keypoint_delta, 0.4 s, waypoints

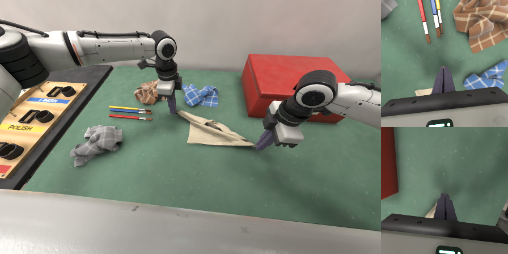R 256 440 229, -1 100 1, -12 1 -99, 2. L -75 429 397, 1 100 -1, 13 1 99, 2. Base. Head 6 54. Camera 1267, 0 81 58, 100 0 0

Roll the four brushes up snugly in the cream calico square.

R501500500500501494501501503 L490502505497500496499500505 B500500500
